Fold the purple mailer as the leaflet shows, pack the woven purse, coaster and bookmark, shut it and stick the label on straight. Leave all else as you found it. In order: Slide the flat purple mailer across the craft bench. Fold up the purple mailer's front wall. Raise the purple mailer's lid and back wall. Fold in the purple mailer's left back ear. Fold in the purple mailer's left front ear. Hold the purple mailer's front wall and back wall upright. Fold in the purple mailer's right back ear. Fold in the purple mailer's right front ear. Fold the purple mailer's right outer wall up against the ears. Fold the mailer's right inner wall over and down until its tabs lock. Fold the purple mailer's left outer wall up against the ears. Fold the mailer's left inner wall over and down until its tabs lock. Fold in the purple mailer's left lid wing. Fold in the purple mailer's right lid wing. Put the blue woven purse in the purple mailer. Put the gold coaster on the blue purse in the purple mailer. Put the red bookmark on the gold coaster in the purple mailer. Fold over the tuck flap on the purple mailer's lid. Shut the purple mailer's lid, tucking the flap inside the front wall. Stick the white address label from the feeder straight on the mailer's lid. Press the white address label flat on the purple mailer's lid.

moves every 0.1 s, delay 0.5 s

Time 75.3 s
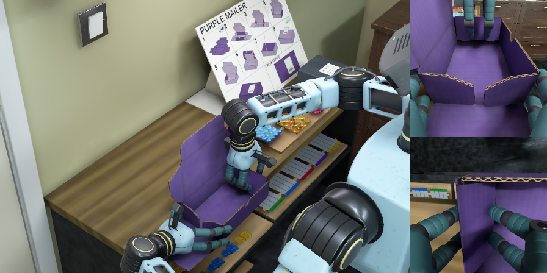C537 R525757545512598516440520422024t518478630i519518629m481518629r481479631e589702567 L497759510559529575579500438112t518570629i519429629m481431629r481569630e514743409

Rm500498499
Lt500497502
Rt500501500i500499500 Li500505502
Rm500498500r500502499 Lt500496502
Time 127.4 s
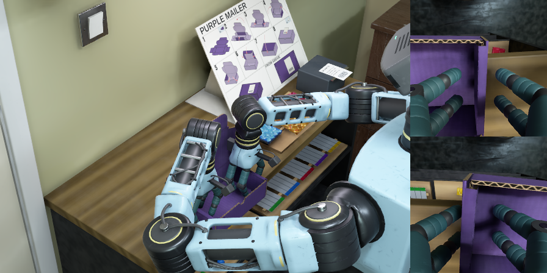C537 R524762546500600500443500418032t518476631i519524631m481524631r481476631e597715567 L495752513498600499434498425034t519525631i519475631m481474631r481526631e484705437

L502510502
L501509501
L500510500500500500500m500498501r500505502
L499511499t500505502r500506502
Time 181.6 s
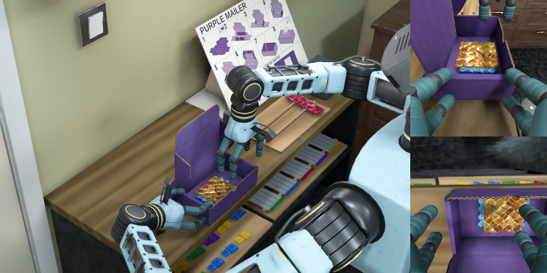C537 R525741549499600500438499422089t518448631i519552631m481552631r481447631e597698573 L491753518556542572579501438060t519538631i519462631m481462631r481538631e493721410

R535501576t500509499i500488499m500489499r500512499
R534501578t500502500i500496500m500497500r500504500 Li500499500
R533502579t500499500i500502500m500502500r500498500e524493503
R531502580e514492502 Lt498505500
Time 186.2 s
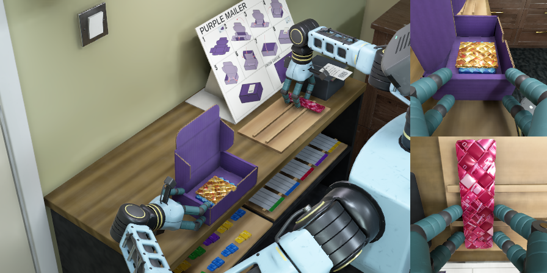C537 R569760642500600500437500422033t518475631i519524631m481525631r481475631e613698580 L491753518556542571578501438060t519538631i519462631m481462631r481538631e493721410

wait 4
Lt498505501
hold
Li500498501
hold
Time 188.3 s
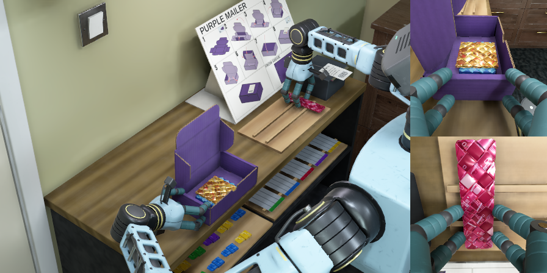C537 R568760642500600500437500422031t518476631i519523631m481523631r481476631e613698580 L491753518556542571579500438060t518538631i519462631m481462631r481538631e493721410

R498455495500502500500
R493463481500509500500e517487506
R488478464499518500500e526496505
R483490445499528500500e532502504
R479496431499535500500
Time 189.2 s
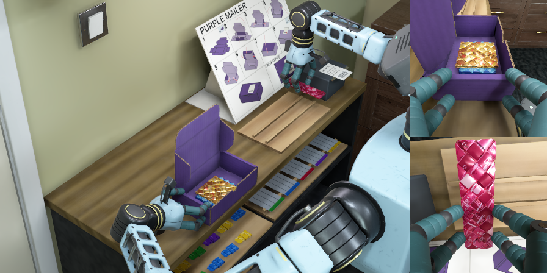C537 R566744634500600501428501431031t518476631i519523631m481523631r481476631e623693582 L491753518556542571579501438060t519538631i519462631m481462631r481538631e493721410

R480495429498536501500
R480495430499535501500e485505498
R478496432499535500500e480502498 Li500499500
R475497433499534500500e472504496
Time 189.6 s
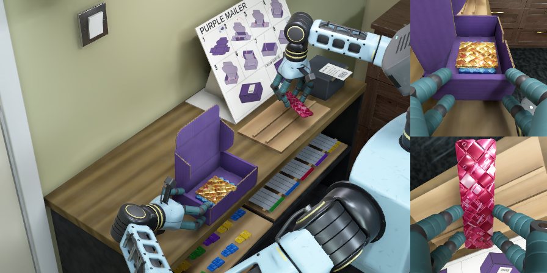C537 R558742610500600502405501468031t518476631i519523631m481523631r481476631e629696583 L491753518556542571579501438060t519538631i519462631m481462631r481538631e493721410

R471500434499533500500i500491497e464506493
R468501434499532501500
R465503436499529501500
R463504439499524501500 Li500499501
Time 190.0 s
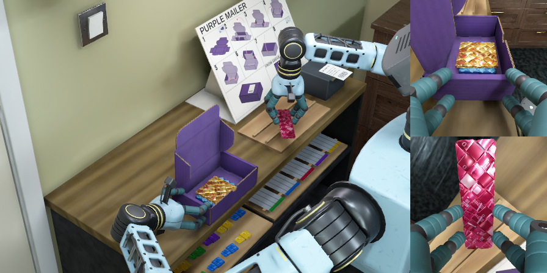C537 R551741586500600501400500510031t518476631i519523631m481523631r481476631e625697582 L491753518556542571579501438060t519538631i519462631m481462631r481538631e493721410

R461505448499516500500
R458505459499509500500
R456505472
R455506484
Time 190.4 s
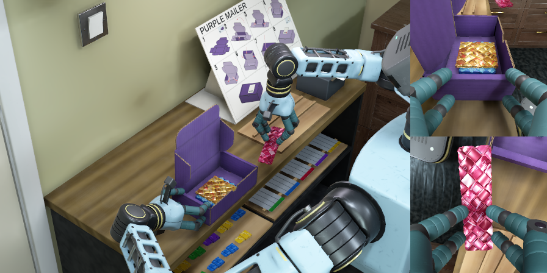C537 R541740564500600501412500547019t518481629i519516629m481523631r481476631e611699579 L491753518556542571579501438060t519538631i519462631m481462631r481538631e493721410

R456514496
R460524505
R472533507
R486537505e494510491
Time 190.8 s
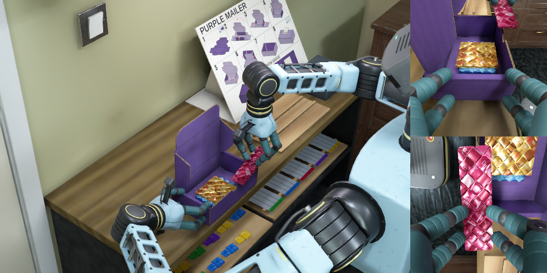C537 R527742547501600501422500562019t518481629i519516629m481523631r481476631e595701571 L491753518556542571579501438060t519538631i519462631m481462631r481538631e493721410

R496532503
R500524502 Li500498500
R500514502
R500507501r500510497
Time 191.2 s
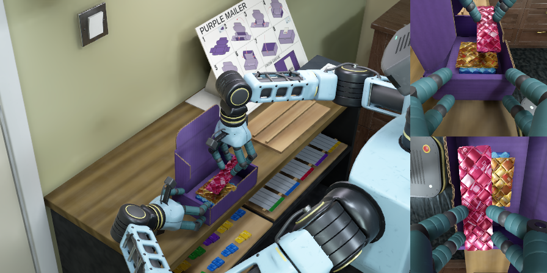C537 R512747545502600500422501563019t518481629i519516629m481523631r481476631e585701563 L491753518556542572579501438060t519538631i519462631m481462631r481538631e493721410

Rm500497499r500502499 Lt497505500
hold
hold
R501495500t500502500i500495499m500502501r500498501
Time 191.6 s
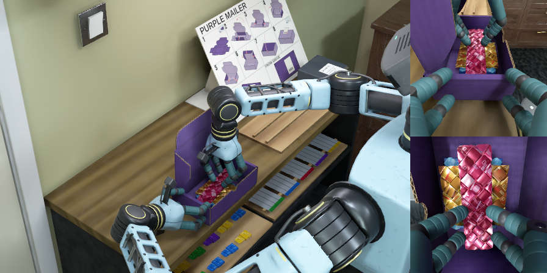C537 R510757546501600500422500563018t518481629i519516629m481515628r481485629e584704562 L491753518556542572579501438060t519538631i519462631m481462631r481538631e493721410

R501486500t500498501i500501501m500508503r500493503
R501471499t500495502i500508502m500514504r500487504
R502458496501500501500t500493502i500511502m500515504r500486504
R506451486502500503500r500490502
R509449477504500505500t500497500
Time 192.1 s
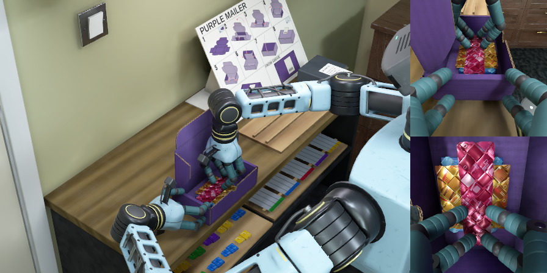C537 R510758546500600500422500563019t518481629i519516629m481510627r481490627e585704562 L491753518556542571579501438060t519538631i519462631m481462631r481538631e493721410

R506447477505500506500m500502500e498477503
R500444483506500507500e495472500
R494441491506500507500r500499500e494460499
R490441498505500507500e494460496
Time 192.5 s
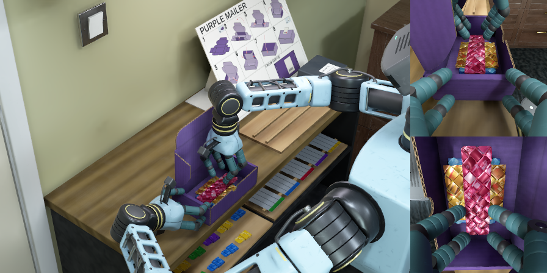C537 R511747545499600501422499563031t518476631i519522631m481522631r481478631e585700564 L491753518556542571579501438060t519538631i519462631m481462631r481538631e493721410

R483445507e492461491
R476452515502500502500
R471460522
R470469523
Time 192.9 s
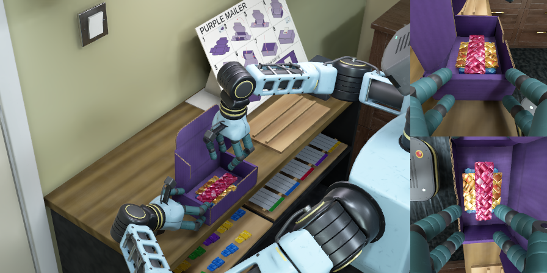C537 R512729538491599507423489562036t518474631i519526631m481526631r481475631e584691564 L491753518556542571579500438060t518538631i519462631m481462631r481538631e493721410

R479481518
R489491510
hold
hold
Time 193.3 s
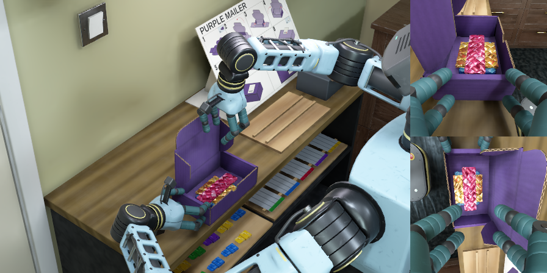C537 R505710541487599511423483562036t518474631i519526631m481526631r481474631e580678560 L491753518556542571579500438060t518538631i519462631m481462631r481538631e493721410

hold
Li500498501
hold
Lt498504501
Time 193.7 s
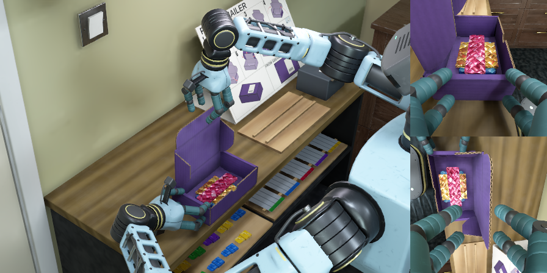C537 R499704546487599511423483562036t518474631i519526631m481526631r481474631e577674555 L491753518556542571579500438060t518538631i519462631m481462631r481538631e493721410

R501501502
hold
hold
Lt498505500
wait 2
R491503495t500505500i500495500m500495500r500505500 Li500498500
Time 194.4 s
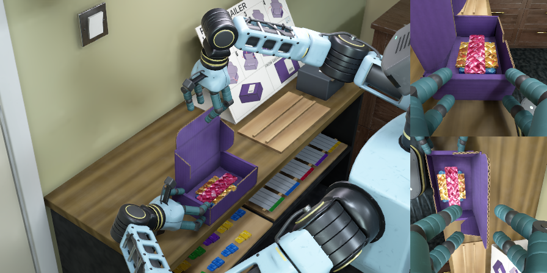C537 R499704547487598511423482562036t518474631i519526631m481526631r481474631e577675555 L491753518556542571579501438060t519538632i519462632m481462631r481538631e493721410

R481506490t500511500i500489500m500489500r500511500
R475510487t500507500i500494500m500494500r500506500
R474514487t500506498i500490497m500490497r500510497
R483522491500500501500t500504500i500496500m500496500r500505500 Lt497505499
R491527495t500504499i500493498m500493498r500507498 Li500498500
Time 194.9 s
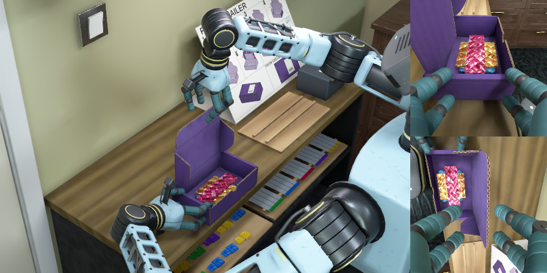C537 R498704547487598511423482561035t518475631i519525631m481525631r481475631e576675555 L491753518556542571579501438060t519538632i519462632m481462631r481538631e493721410

R498523499t500509497i500486495m500486495r500514495
Rt500503501i500497501m500497501r500503501
Li500498500
R501503500t500500502i500507503m500507503r500494503
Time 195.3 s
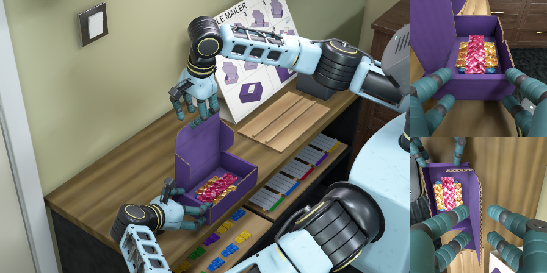C537 R490709542487599511423483562015t518484630i519515630m481515630r481485630e570675545 L491753518556542571579501438060t519538631i519462631m481462631r481538631e493721410

R502502499501500502500t500504500r500495501
R504502497504500506500t500505500
R510503493511500514500t500504500 Lt498504501
R515505489518500523500t500504500e527507541
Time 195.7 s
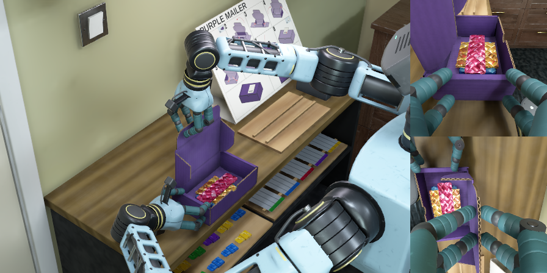C537 R489714542486598511423482562005t518489630i519510630m481510630r481490630e570678546 L491753518555542572579501439060t519538631i519462631m481462631r481538631e493721410

R518507488522500528500t500506497i500488496m500488496r500512496
R517510488523500529500t500512493i500476489m500476489r500523489
R513512490522499529500t500517489i500469482m500468482r500530482
R508515493522499529500i500474484m500473484r500522487
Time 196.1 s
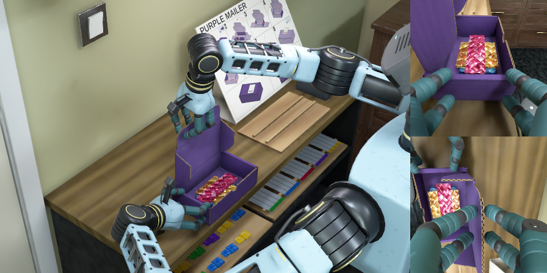C537 R490715541480597517425474561006t518493631i519515631m481515631r481486631e573680551 L491753518556542572579501438060t519538631i519462631m481462631r481538631e493721410

R501519498522499528500r500517490
R495523503522500527500t500515492i500473484m500473484 Lt497506500
R489526508520500526500i500472483m500471483r500516490e495515495 Li500500501e500501500
R485527511518500524500 Li500501501
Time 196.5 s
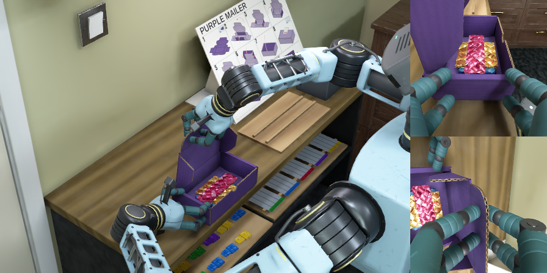C537 R495717538450576541441435548000t518496629i519510630m481510630r481497627e582682562 L491753518556542571578501438060t519537631i519461631m481462631r481538631e493721410

R483527513516500520500 Lt498507500
R483524513514500517500 Lt498507500i500501500
R484522512512500514500t500513492m500471483r500517489
R486520510510499511500
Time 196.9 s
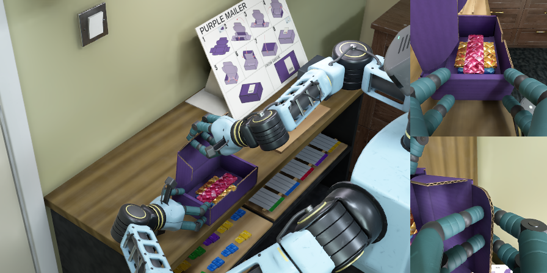C537 R494721538430543557467410527000t518500627i519512630m481512631r481500625e583686564 L491753518556542571578500438060t519536631i519460631m481462631r481538631e493721411

R490515507i500472484r500519487
hold
hold
R499505500500500499500
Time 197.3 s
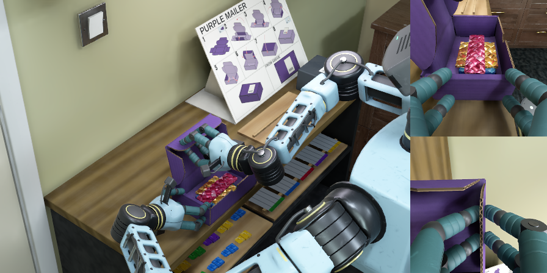C537 R489727543423515562489401510000t518498628i519512630m481512630r481498627e580692560 L491753518556542572579501438060t519538631i519462631m481462631r481538631e493721410

hold
Rt500511493i500478489m500478489r500516490
Rt500504498i500492497m500492497r500506497
Rt500499500i500501500m500501500r500499500
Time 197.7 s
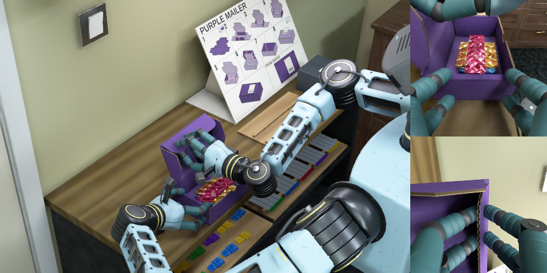C537 R486730544422506562496400504000t518498629i519512630m481512630r481497627e579695559 L491753518556542571579501438060t519538631i519462631m481462631r481538631e493721410

Rt500497500i500503500m500503500r500497500 Li500500501
Rt500497500r500497500
hold
R500499500
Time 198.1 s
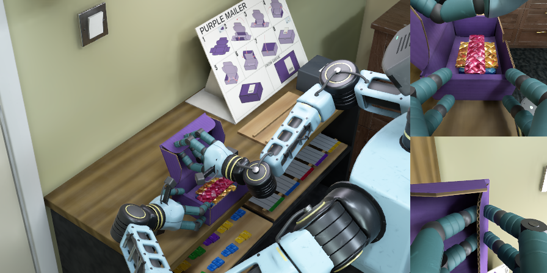C537 R486730544422505562496400504000t518497629i519512630m481512630r481497627e579695559 L491753518556542571579501438060t519538631i519462631m481462631r481538631e493721410

R504496497498501497500e500493501
R508492494496501494500i500497499m500497499
R514489489494501492500
R518488486493500490500t500491501i500502499m500502499r500493501
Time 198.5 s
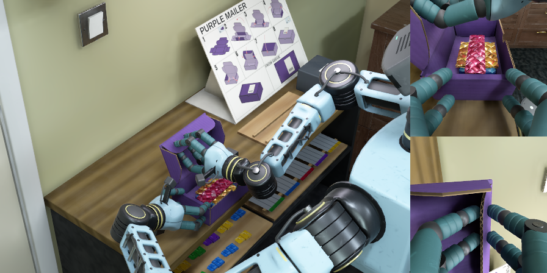C537 R486731544422506562495400504007t518494629i519517631m481518631r481494628e579695559 L491753518555542572579501438060t519538631i519462631m481462631r481538631e493721410

R521491483492500489500t500486501i500507499m500507499r500488502
R522493483492501488500t500489501m500506499r500490502e503491504 Li500499500
R517495486491501487500t500482501i500518499m500518499r500481502
R511495492489501484500t500486501i500517500m500518499r500483502
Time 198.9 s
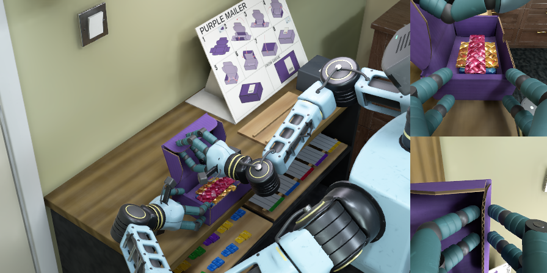C537 R489729542422512562491401508007t518494629i519517631m481517631r481494628e580693560 L491753518555542572579501439060t519538631i519462631m481462631r481538631e493721410

R502495500484501479500t500488501i500511501m500515500
R495493505479500474500t500494501i500503501m500505501r500491501
R492491506476500470500t500488500i500507501m500508501r500487500e501489502 Lt497505501
R493490505475500469500i500505500m500503501e497488497 Li500499500e499501501
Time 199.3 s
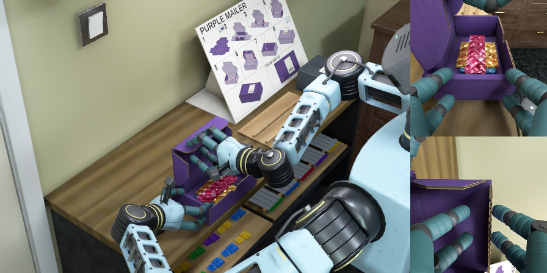C537 R496726536425528560478404518030t518480630i519526630m481526630r481482630e581690562 L491753518555542572579501439060t519539631i519462631m481462631r481538631e493721410

R495490503474500468500i500505500r500491500
R497490502474499468500
R498491500476499471500
R499493500480499477500 Li500499500
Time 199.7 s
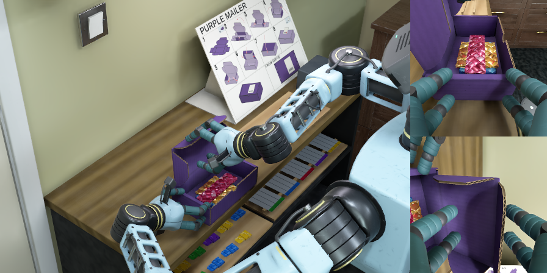C537 R496725537438560551453420538055t518466631i519537631m481539631r481467631e583687564 L491753518556542572579501438060t519539631i519462631m481462631r481538631e493721410

R500496500487500486500 Lt498505500
R501499500494500493500
hold
Lt497505499
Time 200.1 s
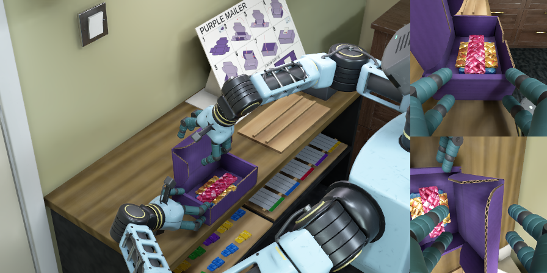C537 R495722537467590528430457556067t518458631i519542631m481542631r481458631e579684560 L491753518556542571578500438060t519538632i519462631m481462631r481538631e493721410

hold
hold
R495501504496500494500t500498500i500502500m500502500r500498500
R492502507491500489500t500499500m500501500r500499500
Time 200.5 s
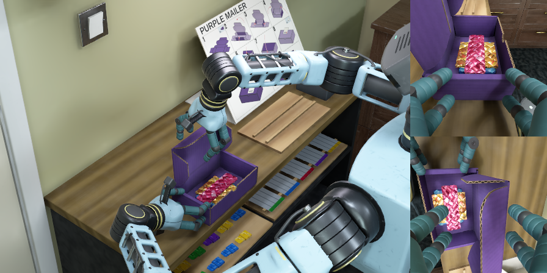C537 R495722537479596517425473560067t518458631i519542631m481542631r481458631e576684556 L491753518556542571578501438060t519538632i519462631m481462631r481538631e493721410

R494508505489500486500i500501500
R500513500490500487500t500501500i500499500m500499500r500501500
R511512491493500491500i500499500
R520508485496500495500 Lt498504501i500498501
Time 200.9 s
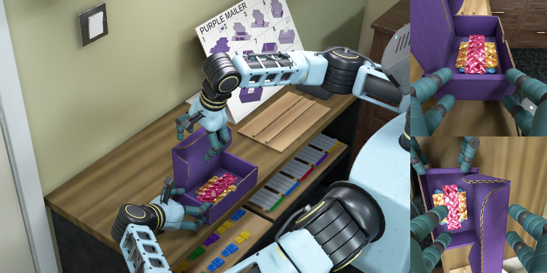C537 R495722537480597516425474560068t518458631i519542631m481542631r481458631e576684555 L491753518556542572579501438060t518538631i519462631m481462631r481538631e493721410

R526505481498500497500t500504500i500493500m500493500r500506500
R527505481498500497500t500508500i500488500m500488500r500511500e511507517
R526508481496500496500t500509500i500486499m500486499r500513499
R525511481495500495500t500505500i500501500m500501500r500504500
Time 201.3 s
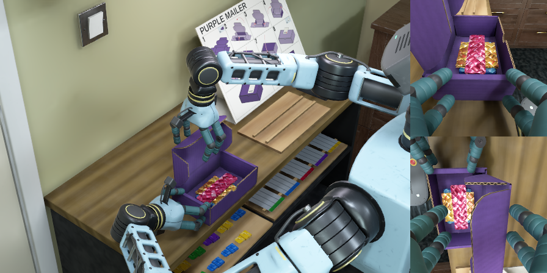C537 R495725537495600504422494562069t518458631i519543631m481543631r481458631e571684549 L491753518556542572579500438060t518539631i519462631m481462631r481538631e493721410

R523515483495500494500t500511500r500505500
R520518485496500494500t500505500r500505500
R512516491497500495500t500505500
R505512497t500503500r500505500
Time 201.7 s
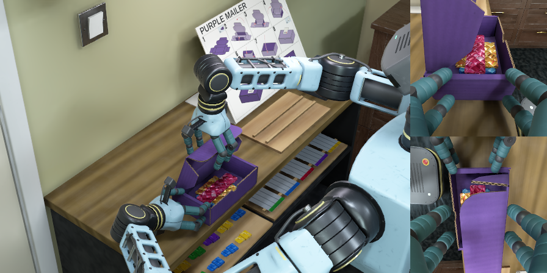C537 R503727531498600502422498563056t518464631i519536631m481536631r481466631e575687554 L491753518556542571579501438060t519538631i519462631m481462631r481538631e493721410

R499507501499500499500t500505499i500491499m500491499r500507498
R497505503500500501500t500505499i500490499m500490499r500507498
R496505503501500502500t500505499i500489499m500489499r500507498 Lt497504500
R497505502504500505500t500505499i500491499m500491499r500506499 Li500498500
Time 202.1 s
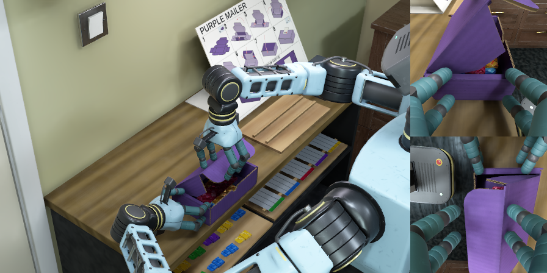C537 R510732525504600497422505562053t518472631i519540631m481541631r481472631e577691557 L491753518556542571579501438060t519538631i519462631m481462631r481538631e493721410

R499507501510500513500t500505500i500492500m500492500r500505500
R501509500517500522500t500504500i500493500m500493500r500505500
R502510500521500527500t500504500i500494500m500494500r500504500 Lt497504499
R501510500522500529500t500505499i500494499m500494499r500505499
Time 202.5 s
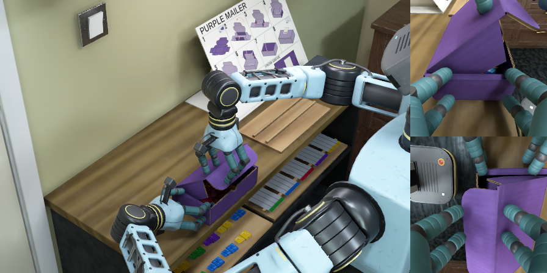C537 R509734526504600497422505562041t518477630i519534630m481534630r481479630e577692556 L491753518556542571579501438060t519538631i519462631m481462631r481538631e493721410

R500509500521500528500t500505499i500495499m500495499r500505499e511497512
R500508501520499526500i500495499m500495499e507499507 Li500499500
R499507501518499522500t500504500r500504500e502499502 Lt498505500
R499507501515500519500i500496500m500496500e501501501
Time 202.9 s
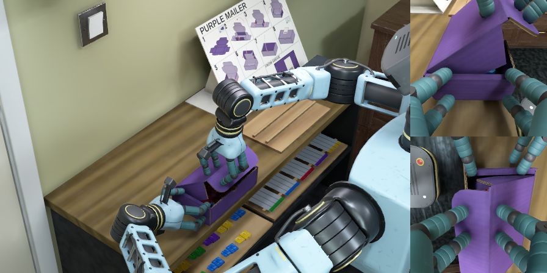C537 R509737526483598514424478561028t518482630i519526630m481527630r481484629e581693561 L491753518556542571579501438060t519538631i519462631m481462631r481538631e493721410

R500506500512500516500
R500506500510500514500 Lt498505501
R500507500509500511500
R500509500508500509500i500497499r500502499
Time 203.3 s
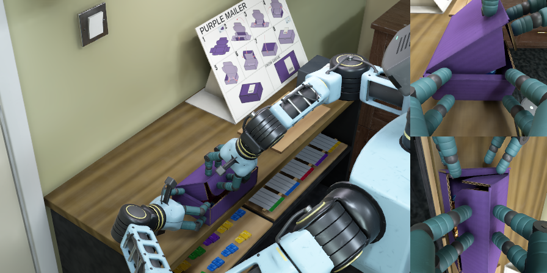C537 R508739527455581536436442551021t518486629i519523630m481523630r481487629e584693564 L491753518555542572579501439060t518538630i519462631m481462631r481538631e493721410

R501510499506500507500
R502510499
R502509499500500500500
R502507499498501497500
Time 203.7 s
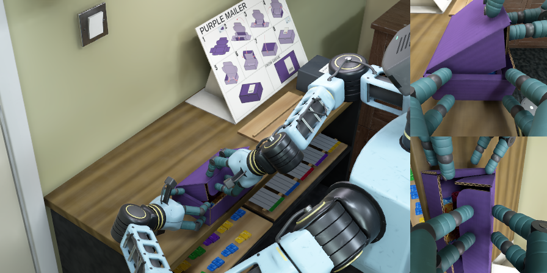C537 R508740527441566546448425542019t518487630i519522630m481522630r481488629e583694564 L491753518556542571579501438060t519538631i519462631m481462631r481538631e493721410

Li500499501
hold
hold
R499501501500500499500t500502499 Li500499501
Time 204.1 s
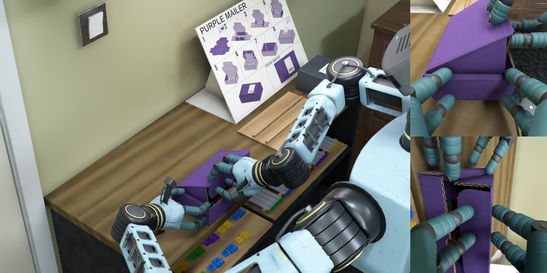C537 R509743526437560549453420538019t518487630i519522630m481522630r481488629e583695563 L491753518556542571579501438060t519538631i519462631m481462631r481538631e493721410

hold
hold
R502506499494500492500t500501500i500499500m500499500r500501500 Li500499500
R505510497489500485500t500499500i500499500m500501500r500501500
R506513496484500479500t500497500i500502500m500502500r500498500e503504502
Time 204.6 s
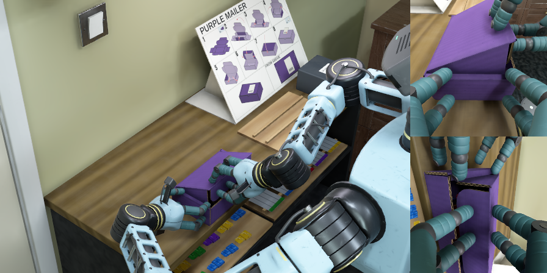C537 R509744526439563548451422539019t518487630i519522630m481522630r481488629e583696563 L491753518556542572579501438060t519538631i519462631m481462631r481538631e493721410

R505514496483500478500t500496500i500503500m500503500r500496500e502504501
R504514497486500483500i500503500m500503500e501504500
R503514498491500490500 Lt497504500
R502511499i500501500
R501508499
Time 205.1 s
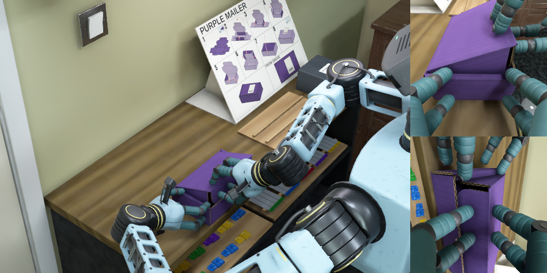C537 R511746525446572543444430545020t518487630i519523630m481523630r481488629e584697563 L491753518556542572579501438060t519538631i519462631m481462631r481538631e493721410

R500504500
hold
hold
hold
